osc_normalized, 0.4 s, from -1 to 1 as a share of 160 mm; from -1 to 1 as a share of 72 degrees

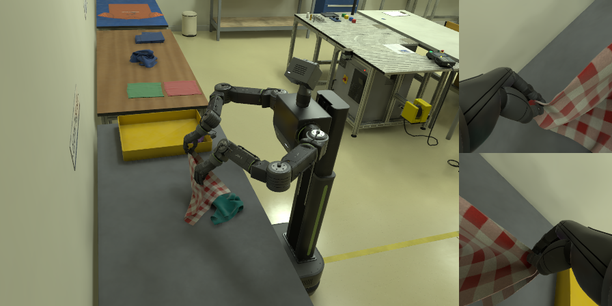R 562 -108 174, 8 0 -100, 100 1 8, 0, tips 15 39 101, 14 50 104, 4 40 104, -10 41 102, -24 42 92. L 559 121 175, 8 0 -100, -100 -2 -8, 0, tips 10 -34 103, 19 -41 105, 1 -44 106, -10 -39 102, -23 -40 92. Base. Camera 866 1423 1236, -26 -79 -56, -96 27 6

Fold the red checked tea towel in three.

[0.001, -0.003, -0.001, 0.000, 0.000, 0.000, 1.00, 0.000, 0.000, 0.000, 0.000, 0.000, 0.000, 0.000, 0.000, 0.000, 0.000, 0.000, 0.000, 0.000, 0.000, 0.000, 0.001, -0.003, 0.000, 0.000, 0.000, 0.000, 1.00, 0.000, 0.000, 0.000, 0.000, 0.000, 0.000, 0.000, 0.000, 0.000, 0.000, 0.000, 0.000, 0.000, 0.000, 0.000, -0.021, -0.794, 0.003]
